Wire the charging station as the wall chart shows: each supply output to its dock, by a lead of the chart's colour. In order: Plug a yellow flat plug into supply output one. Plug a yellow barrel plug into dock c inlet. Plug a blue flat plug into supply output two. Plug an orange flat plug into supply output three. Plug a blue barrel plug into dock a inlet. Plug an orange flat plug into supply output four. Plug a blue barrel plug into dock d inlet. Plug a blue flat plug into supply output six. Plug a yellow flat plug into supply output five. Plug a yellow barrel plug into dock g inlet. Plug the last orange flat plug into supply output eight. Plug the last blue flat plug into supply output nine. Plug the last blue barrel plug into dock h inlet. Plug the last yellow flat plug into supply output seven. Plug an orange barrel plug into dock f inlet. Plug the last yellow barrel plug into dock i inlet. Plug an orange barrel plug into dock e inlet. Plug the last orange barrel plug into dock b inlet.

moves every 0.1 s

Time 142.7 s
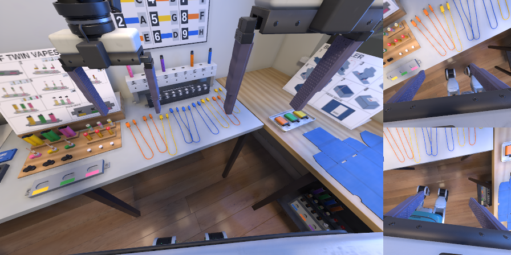C549 R532539302500600500600500508128e601485275 L457555317500600500600500508128e394500277 E496548

R500500500500500500460 L500500500500500500460
R503503501501499500460 L496501498501501500460
R509507502503498500460 L489503496503502500460
R519513504507495501500 L478506492507505500500
R529520507510493501460 L467509487510507500460
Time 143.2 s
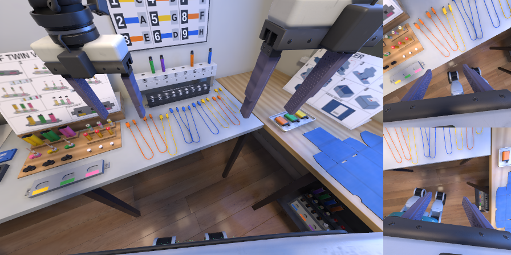C549 R538544303499600507599500513088e606488272 L450557314500600508600500502086e388501273 E496548

R536525509512491502460 L459511484512509500460
R540527510514490503460 L455513483513510500460
R541528510514490503460 L453513483514510499472e457531439
R541528510514490503460 L453513482514510499500
R539527510513491503479 L454513482513510499500
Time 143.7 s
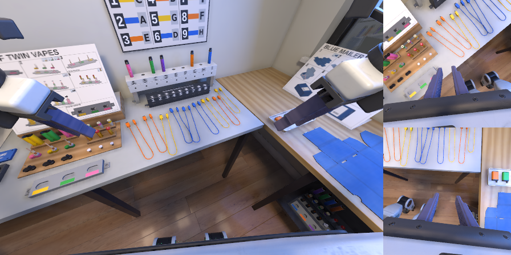C549 R560559309488594532595501532048e630514256 L425564304506594534599500483026e364518242 E496548

R538526509512491503500 L457512484512509498500
R531521507510493503500 L465510487509507498500
R521514505507496502500 L476507491506504499500
R511508503503498501500 L487504496503502500500
R504504501501499500500 L495502499501501500500
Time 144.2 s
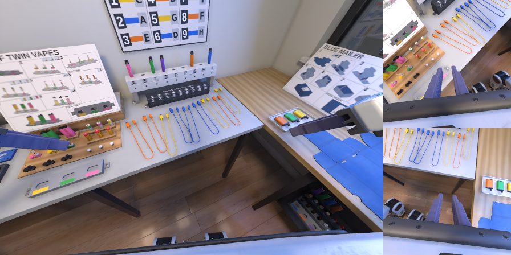C549 R572568312480588543591501542026e635538236 L411568299513588546596500473026e361536213 E496548

R501501501
hold
hold
B500500495
B501500483
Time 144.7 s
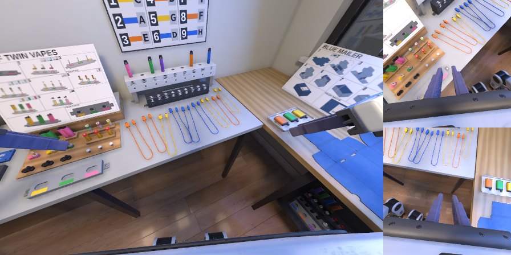C549 R572568312480588543591500542026e635538236 L411568299513588546596500473026e361536211 E496548

B502500468
R501500500 B503500454
R501500499 L501500501 B504500443
B505500435
B505500432
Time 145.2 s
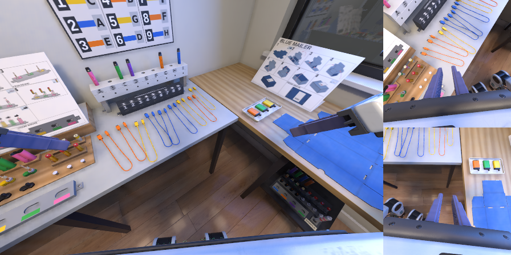C549 R573568312480588543591500542026e635538238 L411568299513588545596500473026e361536209 E496548

B505499433
B504499438
B503500447
B502500460
L499500499 B502500474
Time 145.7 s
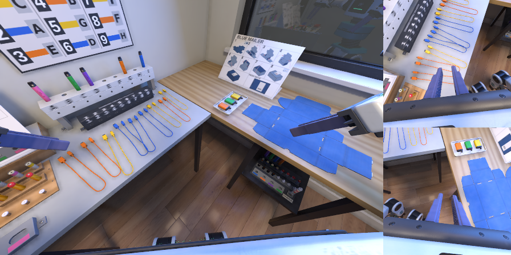C549 R573568312480588543591500542026e635539236 L411568299513588545596500473026e361535211 E496548

hold
R499500501 L499500499 B507500499
B518500501
B531500500
B542500500
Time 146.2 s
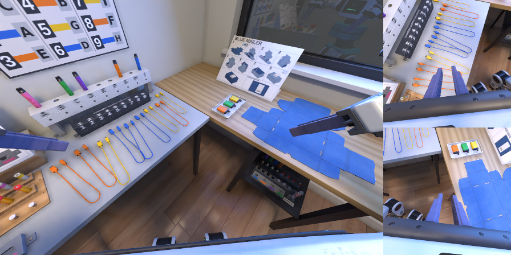C549 R572567312480588543591500542026e635538233 L411568299513588546596500473026e361536210 E496548

B551500499
L500500501 B557500499
B560500500
B561500500
B560500500
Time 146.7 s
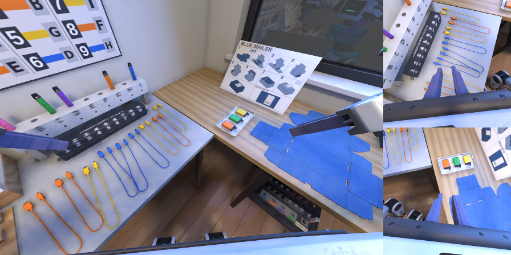C549 R572568312480588543591500542026e636538232 L411568299513588545596500473026e361536209 E496548

B555500500
B547500499
B538500499
B527500500
B515500500
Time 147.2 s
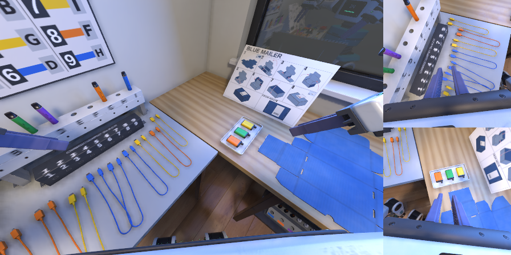C549 R572568312480588542591500542026e635538234 L411568299513588545596500473026e361536211 E496548

B504500502
B499500510
B500500521
B502500533
L499501500 B502500544
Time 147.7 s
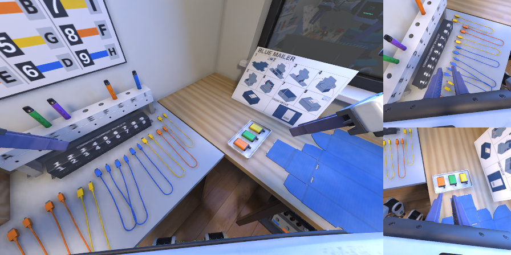C549 R572568312480588543591500542026e636538233 L411568299513588545596500473026e361536214 E496548

R499500501 B502500553
B503500561
B503500567
B503500572
B503500575
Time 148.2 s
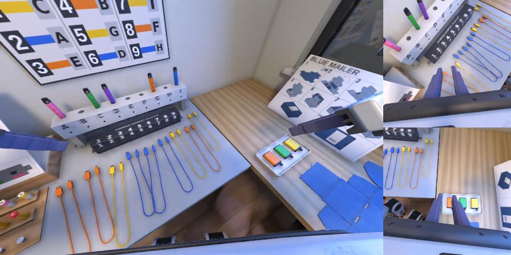C549 R572568312480588543591500542026e636538231 L411568299513588546596500473026e361536216 E496548

B503500575
L499500500 B503500574
B503500572
L500500500 B503501568
B502501561
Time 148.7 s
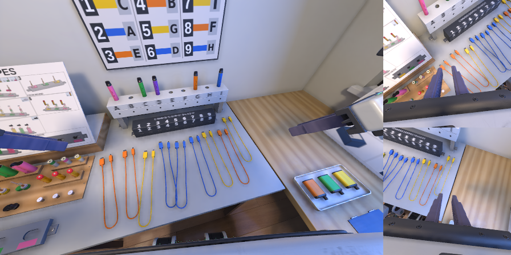C549 R572568312480588543591500542026e636538232 L410568299513588546596500473026e361536215 E496548

B502500553
B502500543
B501500533
L501500501 B501500522
R500500499 B500500511
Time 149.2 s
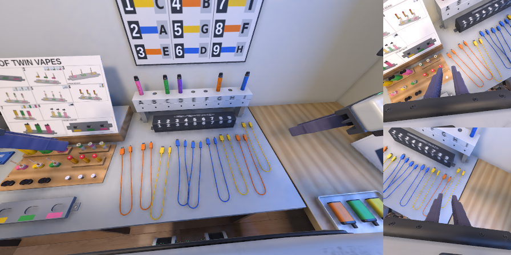C549 R572568312480588543591500542026e635538236 L411568299513588546596500473026e361536212 E496548

R501500499 L501500501
hold
hold
hold
E500498
E502487
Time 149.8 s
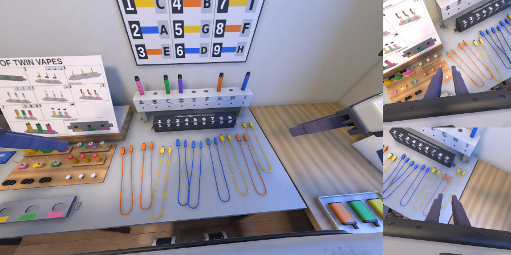C549 R572568312480588543591500542026e635538235 L411568299513588545596500473026e361536212 E496548

E503476
E503475
hold
hold
hold
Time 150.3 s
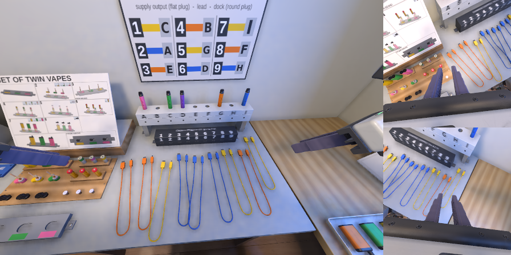C543 R573569310481588543591500541026e635540232 L412569299513588545596500472026e361538213 E496542

hold
hold
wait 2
L506504503499499500500
L513509506499498500500
L522516510498497501500
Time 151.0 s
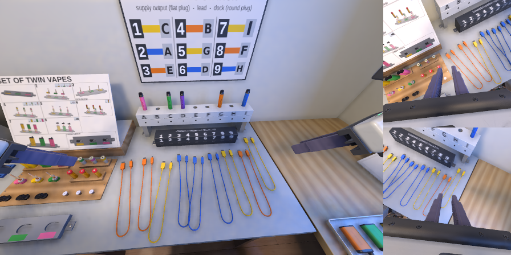C543 R573569310481588543591500540026e635540232 L417574301511589544597500475026e360534219 E496542

L531521514496496501500
L536525517495495501500
L538527519496494501500
L539527519496494501500
L540527518495494500500e525485563
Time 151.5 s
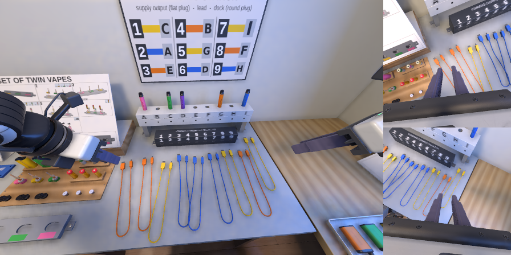C543 R573569310481588543591500540026e635540232 L436587310505593536599500484026e365526247 E496542

L540527518495494500500
L539526519496495500500
L539527519496495500500
L538527519496494500500
L535523517497495500500
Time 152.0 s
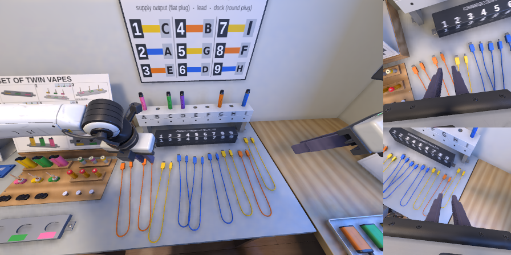C543 R573569310481588543591500540026e635540232 L458602321501596528600500495026e384525277 E496542

L531519515497496500500
L522512511
L512507506500499499500
L505502503
hold
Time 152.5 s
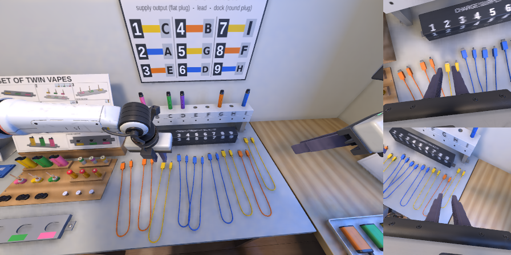C543 R573569310481588543591500540026e635540232 L466607325500597526600500499026e395528286 E496542

L500500501500500500500
hold
L500502500
L500509500
L500518501
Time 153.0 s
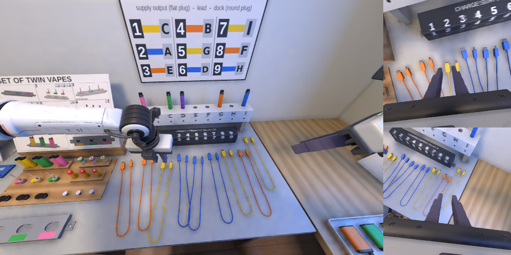C543 R573569310481588543591500540026e635540232 L466610325500597526600500499026e395529287 E496542

L499524501e502509502
L499525501
L500519500
L500513499
L500506500
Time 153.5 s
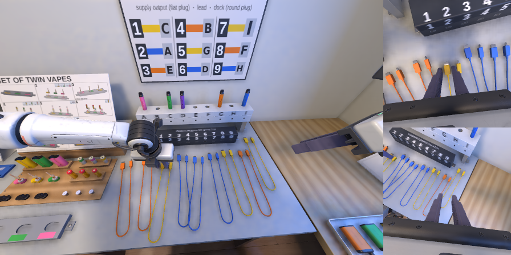C543 R573569310481588543591500540026e635540232 L466620325500597526600500499026e397534288 E496542

L500502500
hold
L500500500500500500474
hold
L500501500
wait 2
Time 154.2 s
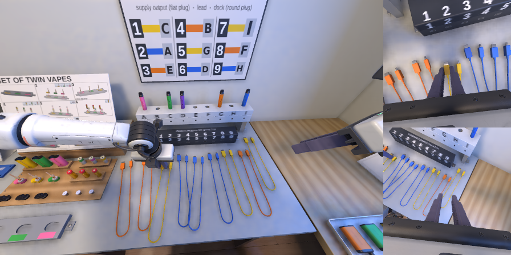C543 R573569310481588543591500541026e635540232 L466620325500597526600500499016e397534288 E496542

hold
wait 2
L500495501
L499489503
L497483509500499500500
L495481518500497500500
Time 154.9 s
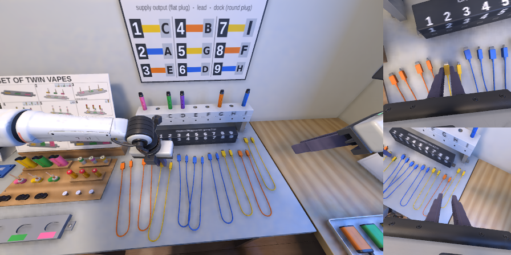C543 R573569310481588543591500540026e635540232 L465615328500597526600500500016e396531287 E496542

L493487527499496500500
L492494533500495500500
L494502531501496500500
L496508524501497500500
L498508515
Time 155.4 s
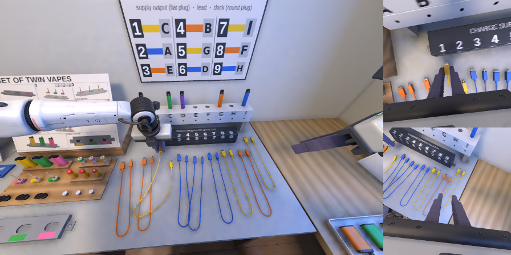C543 R573569310481588543591500540026e635540232 L462614342498597525600500507016e399532289 E496542

L499506507
L499503503
hold
L500500500
hold
hold
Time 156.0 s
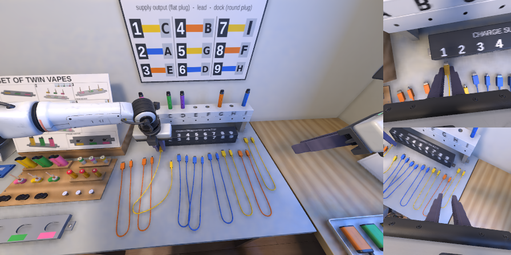C543 R573569310481588543591500541026e635540232 L461616344498597526600500507016e400533290 E496542

L501499503
L501499506499499500500
L500500508
L499500510500500500500
L499500511
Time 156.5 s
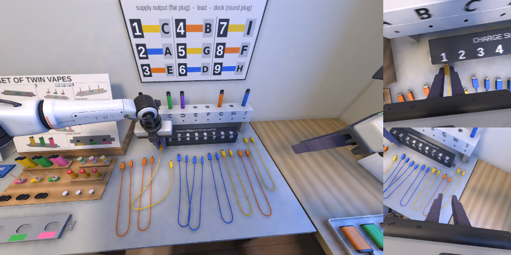C543 R573569310481588543591500540026e635540233 L462616347498597524600500508016e402533291 E496542

L499500513
L499500513
hold
L500500503
L500500498
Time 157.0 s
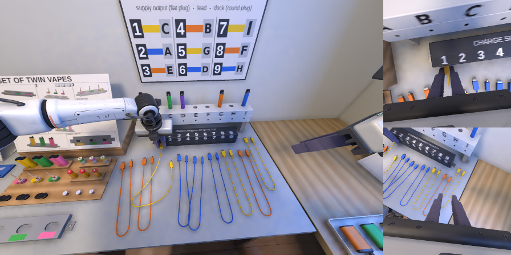C543 R573569310481588543591500541026e635540232 L461616349498597524600500508016e403534291 E496542

L500500497
hold
hold
L501500498500500500510
hold
hold
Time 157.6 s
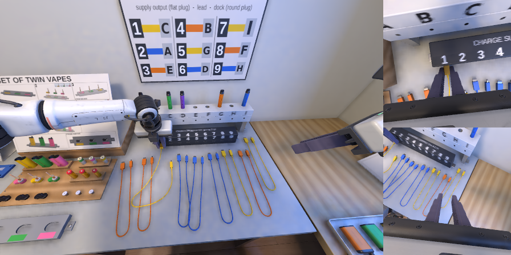C543 R573569310481588543591500540026e635540232 L462616348498597526600500508024e402533291 E496542

hold
L500498499
L500494497
L503489492
L507484486499498500500
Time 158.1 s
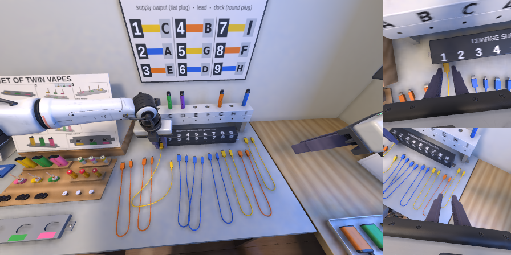C543 R573569310481588543591500541026e635540232 L462613346498597526600500508026e401532290 E496542

L513483477499496500500
L520485469500496500500e506487502
L522489466500496500500
L521494468500496500500
L517499475500496500500
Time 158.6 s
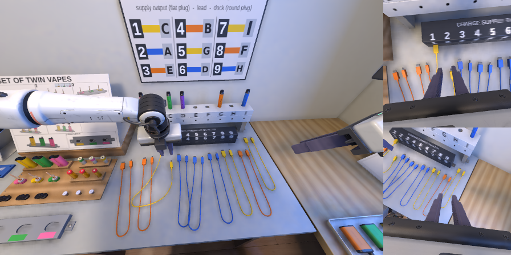C543 R573569310481588543591500541026e635540232 L472606330496597526599500515026e404527291 E496542

L510502484
L505502492499499500500
L502501497
L501501499
hold
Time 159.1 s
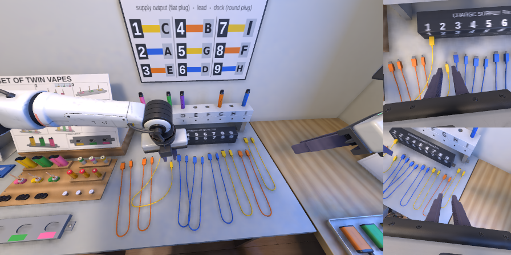C543 R573569310481588543591500541026e635540232 L475607326495597525598500518026e407527292 E496542

hold
L499510500
L499520500
L499525501
L500524501
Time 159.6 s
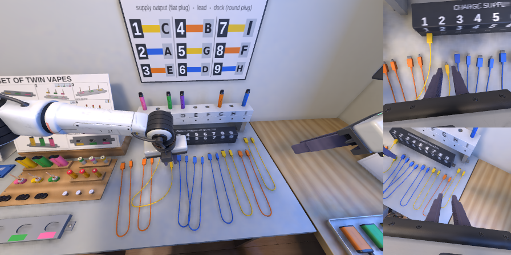C543 R573569310481588543591500540026e635540232 L475615326495597525598500518026e407531293 E496542

L500520500
L500514500
L500507500
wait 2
L500500500500500500474
hold
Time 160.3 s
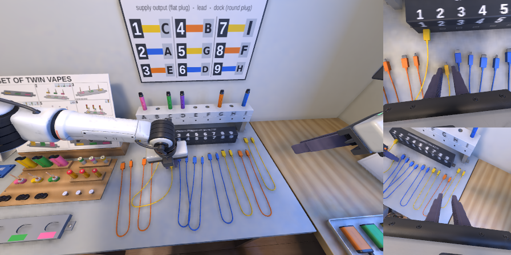C543 R573569310481588543591500540026e635540232 L475621326495597525598500518026e408534293 E496542

hold
hold
hold
hold
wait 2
L500495501
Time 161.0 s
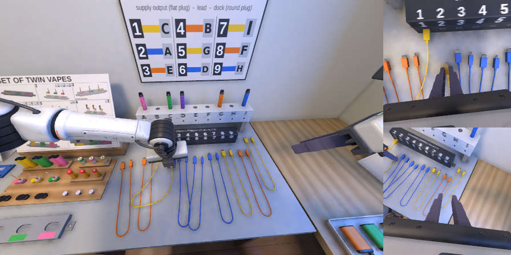C543 R573569310481588543591500540026e635540232 L475620326495597525598500518011e408534293 E496542

L499489502
L499481508
L499475517500501500500
L498471528500503500500
L497471535500504500500
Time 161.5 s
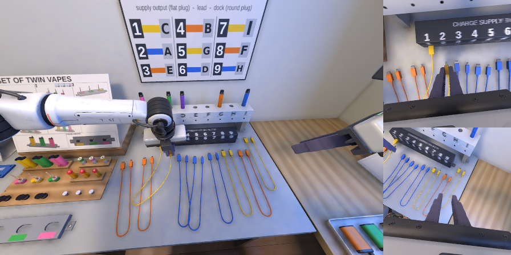C543 R573569310481588543591500540026e635540232 L474608336496597525599500515011e407529293 E496542

L498471539500504500500
L498472540500503500500
L498475538501503500500
L498480536501503500500
L498489530501503500500
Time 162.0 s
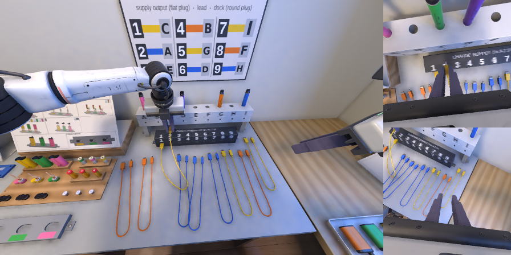C543 R573569310481588543591500540026e635540232 L473595356498597525600500508011e413525295 E496542

L498498522
L499503514
L499504508
L500503503
hold
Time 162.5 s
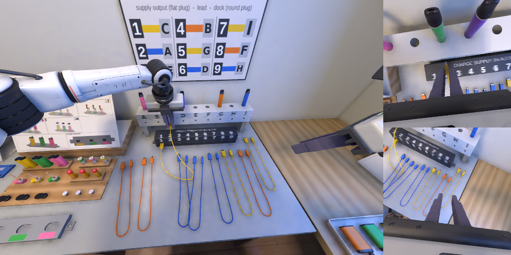C543 R573569310481588543591500541026e635540232 L473596362498597525600500507011e416526296 E496542

hold
hold
L499500503
L499499506
L500499508
L500500510
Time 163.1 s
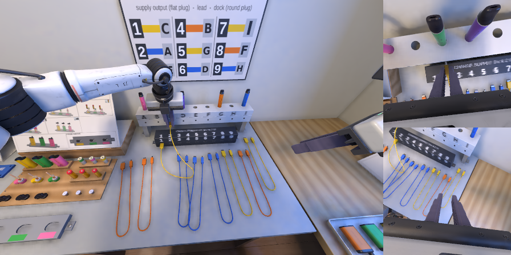C543 R573569310481588543591500540026e635540232 L472596364498597525600500507011e418527296 E496542

L499499512
L499500514
L499500514
hold
L499500504
